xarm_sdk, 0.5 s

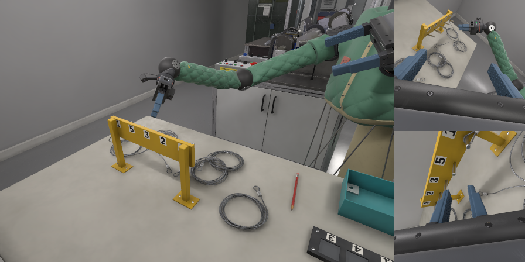R 990 274 185, 20 83 -53, 36 -56 -75, 30. L 540 491 414, 84 -37 -39, -25 -91 32, 110. Camera 846 990 512, 0 -87 -50, -100 1 -1
right.set_servo_cartesian([990.3, 273.6, 185.2, -125.2, -24.2, 2.3])
right.set_gripper_position(234)
left.set_servo_cartesian([540.2, 491.1, 414.5, 140.7, -59.7, 19.8])
left.set_gripper_position(850)

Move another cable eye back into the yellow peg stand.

right.set_servo_cartesian([977.2, 285.3, 169.8, -131.1, -39.5, 20.4])
left.set_servo_cartesian([540.0, 490.9, 414.6, 140.7, -59.8, 19.7])
